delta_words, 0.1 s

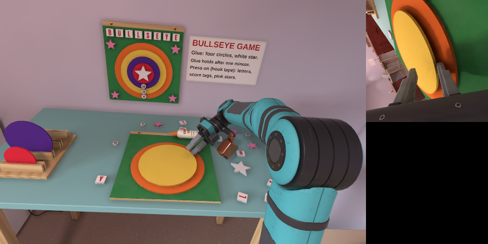R 78 552 704, -67 57 -47, 47 82 33, 36. Camera 600, 4 52 86, 100 -8 0

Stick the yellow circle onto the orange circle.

R right 15 up 1 away 10 tipaway 0
